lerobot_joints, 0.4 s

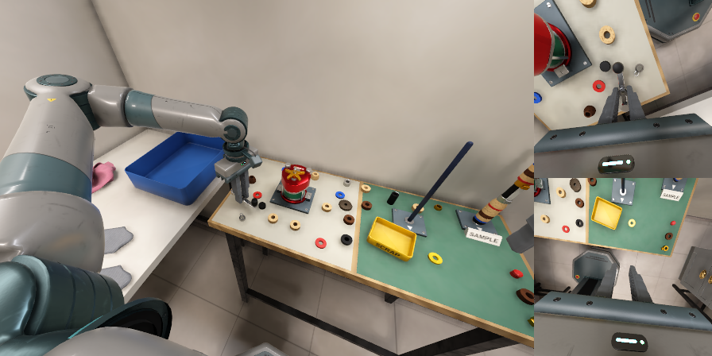R joints 120 52 -91 126 -61 98 71, 435 -246 1048, 0 0 -100, 8 -100 0, 29. L joints 103 58 -111 122 91 -78 -42, 503 313 818, 0 0 -100, -97 24 0, 19. Torso joints 587. Base. Camera 130 37 1318, 66 33 -68, 44 -90 0
{"right_j1.pos": 120.4, "right_j2.pos": 52.4, "right_j3.pos": -90.9, "right_j4.pos": 125.7, "right_j5.pos": -61.4, "right_j6.pos": 97.6, "right_j7.pos": 70.8, "right_grip.pos": 22, "left_j1.pos": 102.9, "left_j2.pos": 58.5, "left_j3.pos": -110.8, "left_j4.pos": 121.8, "left_j5.pos": 90.5, "left_j6.pos": -78.2, "left_j7.pos": -41.9, "left_grip.pos": 15, "t1.pos": 587.0, "forward.pos": 0.0, "left.pos": 0.0, "turn_left.pos": 0.0}

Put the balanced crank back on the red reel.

{"right_j1.pos": 120.3, "right_j2.pos": 52.5, "right_j3.pos": -90.9, "right_j4.pos": 125.8, "right_j5.pos": -61.5, "right_j6.pos": 97.6, "right_j7.pos": 70.8, "right_grip.pos": 22, "left_j1.pos": 111.2, "left_j2.pos": 56.2, "left_j3.pos": -108.1, "left_j4.pos": 120.4, "left_j5.pos": 99.5, "left_j6.pos": -84.0, "left_j7.pos": -7.7, "left_grip.pos": 0, "t1.pos": 587.8, "forward.pos": 0.0, "left.pos": 0.0, "turn_left.pos": 0.0}
